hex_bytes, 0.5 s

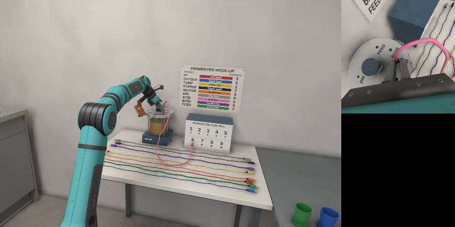R -39 405 1380, 55 79 27, 45 0 -90, 12. Camera 652, 1 30 95, 100 -4 0

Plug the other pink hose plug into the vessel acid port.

8487FF77A805842801FED
